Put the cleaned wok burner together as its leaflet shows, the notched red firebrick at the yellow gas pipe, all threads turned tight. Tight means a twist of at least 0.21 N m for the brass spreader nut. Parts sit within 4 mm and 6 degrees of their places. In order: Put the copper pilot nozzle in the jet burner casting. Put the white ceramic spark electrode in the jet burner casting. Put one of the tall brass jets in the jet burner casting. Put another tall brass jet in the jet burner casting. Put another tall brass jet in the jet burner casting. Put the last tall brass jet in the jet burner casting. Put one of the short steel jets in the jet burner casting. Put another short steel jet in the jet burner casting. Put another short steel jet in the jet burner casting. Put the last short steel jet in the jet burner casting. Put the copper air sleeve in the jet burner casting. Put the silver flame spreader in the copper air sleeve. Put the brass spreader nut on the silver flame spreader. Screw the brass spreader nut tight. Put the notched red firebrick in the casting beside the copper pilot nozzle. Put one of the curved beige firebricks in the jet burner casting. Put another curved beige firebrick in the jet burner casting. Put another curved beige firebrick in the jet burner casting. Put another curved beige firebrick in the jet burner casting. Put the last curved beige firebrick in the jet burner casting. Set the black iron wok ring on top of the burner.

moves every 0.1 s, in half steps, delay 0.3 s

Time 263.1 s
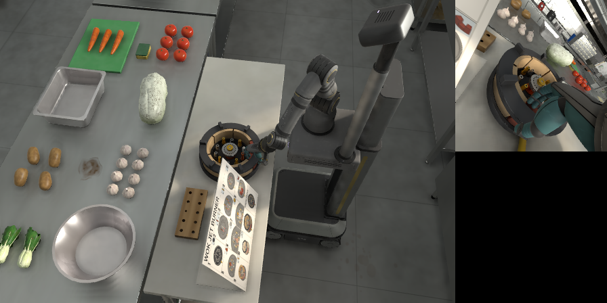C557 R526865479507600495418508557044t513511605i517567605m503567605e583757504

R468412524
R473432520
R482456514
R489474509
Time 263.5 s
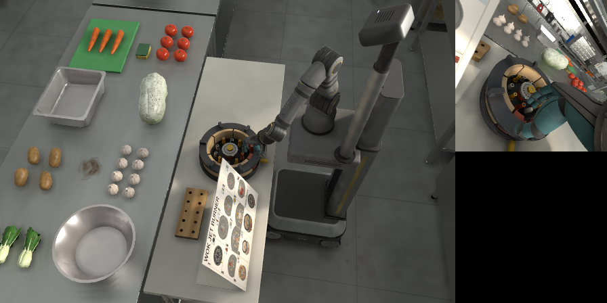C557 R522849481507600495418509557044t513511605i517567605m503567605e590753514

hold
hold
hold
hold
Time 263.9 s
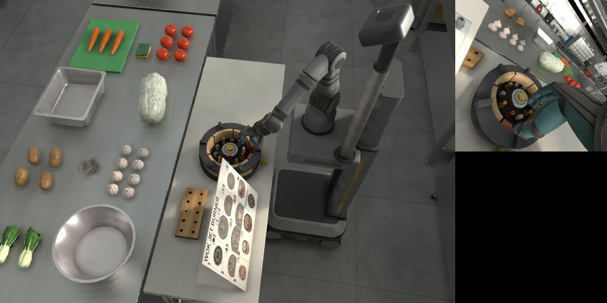C557 R520842483507600495418509557044t513511605i517567605m503567605e591753516

R499514492504504505500
R497534480507510510500
R497562463513518516500
R496582450518522523500
R495594448520524524500e446548386
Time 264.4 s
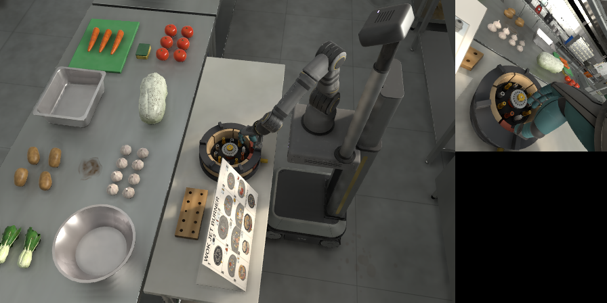C557 R519842483507600496419508558044t513511605i517567605m503567605e591753516

R497594452518522523500
R497582466
R498568482506508509500
R496546499
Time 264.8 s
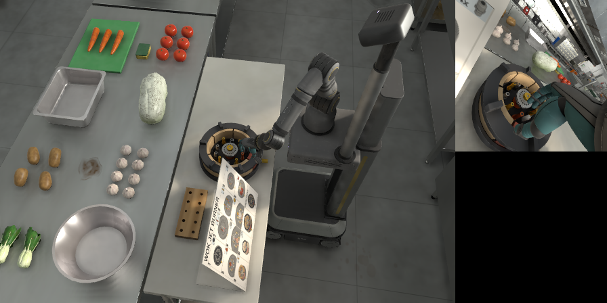C557 R519853477497600504425495566044t513511605i517567605m503567605e583757503

R494528508
R492514511499500502500
R491504513
R492500511
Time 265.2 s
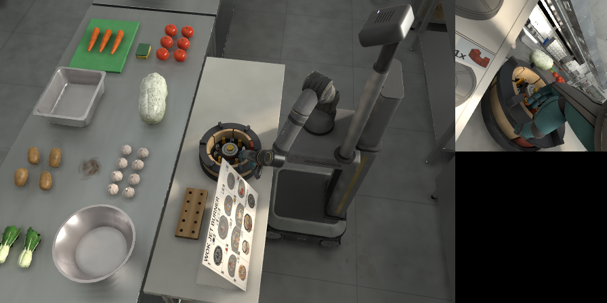C557 R518865473490599510430486570044t513511605i517567605m503567605e578764491

R492500511
hold
Rt500505500
hold
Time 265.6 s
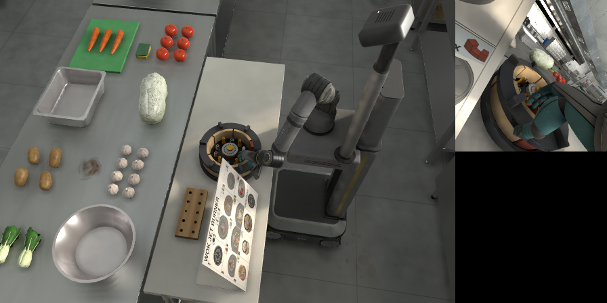C557 R517867474490599510431486570047t513508605i517567605m503567605e577765490

Rt500508499
Rt500509499
hold
R495500507t500510500
R494500508t500511500
R492502511
R491502513t500512499
Rt500512499
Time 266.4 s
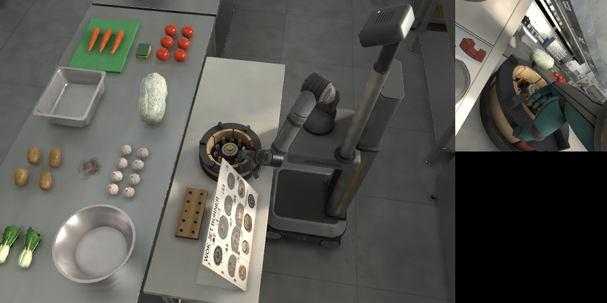C557 R516867474490599510430486570048t513507604i517567605m503567605e577765490

Rt499513499
Rt499513499
hold
Rt500513499
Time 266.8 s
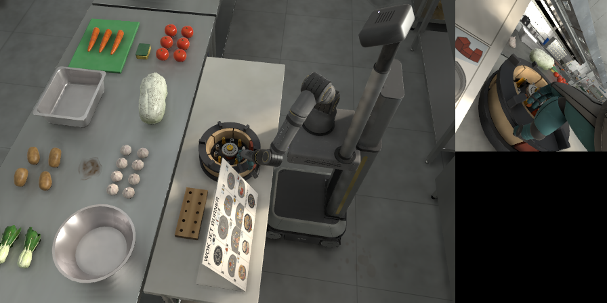C557 R516867475490599510430486570046t513509604i517567605m503567605e577765491

Rt500514499
hold
R502498501
R506492495t500514499
R506478495
R504462498
R503440502498500499500
R509424509498498496500t500499500
R518410516491496491500t500491501
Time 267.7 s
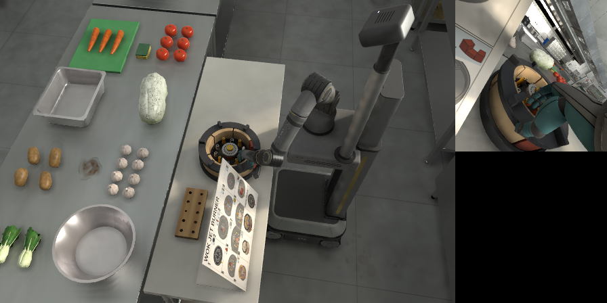C557 R517866474490599510431486571041t513514605i517567605m503567605e577765491

R529402525488494486500t500490501
R535402530484492484500t500492500
R538408532486490482500t500496500
R533426526487492484500
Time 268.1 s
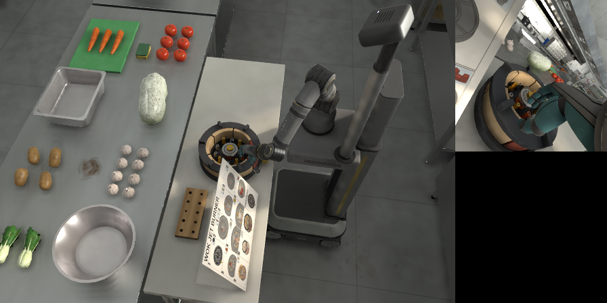C557 R518856475491599508430488570036t513519604i517567605m503567605e582760498

R525446520489494487500
R514466512
R506480509
R503490507500500497500
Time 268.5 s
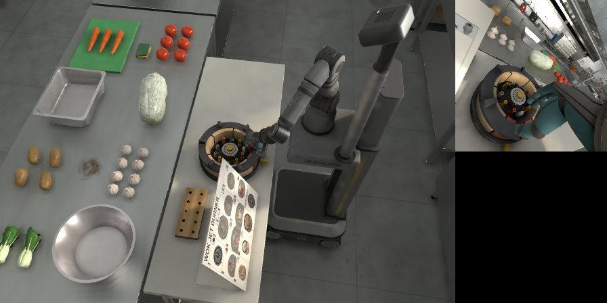C557 R524841479500600500426500567044t513511604i517567605m503567605e591753513

hold
R499498502
hold
hold
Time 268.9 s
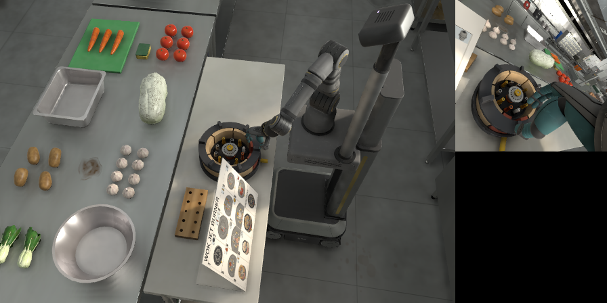C557 R526837480503600497425504566044t513511604i517567605m503567605e594752518

hold
hold
hold
hold
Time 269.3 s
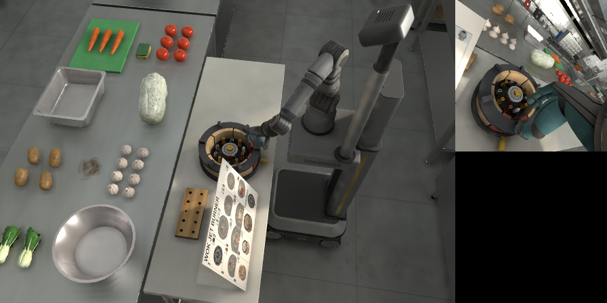C557 R526836480503600497425505566044t513511604i517567605m503567605e594752517

hold
hold
hold
hold
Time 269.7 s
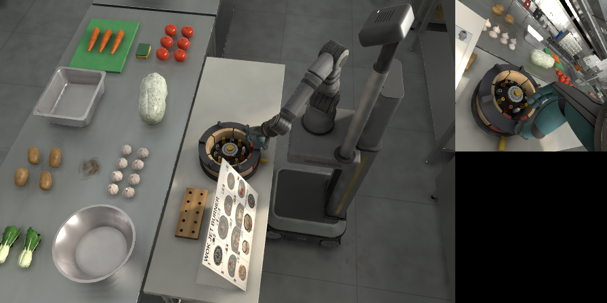C557 R526836480503600497425505566044t513511604i517567605m503567605e594752517

hold
hold
hold
hold
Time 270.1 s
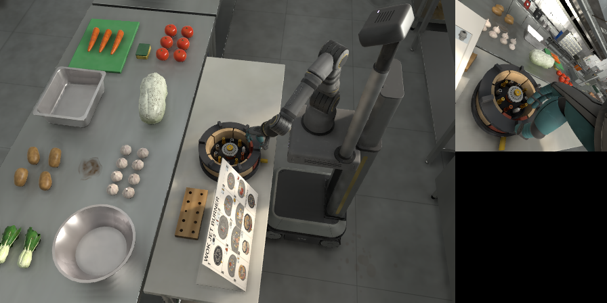C557 R526836480503600497425505566044t513511604i517567605m503567605e594752517

done
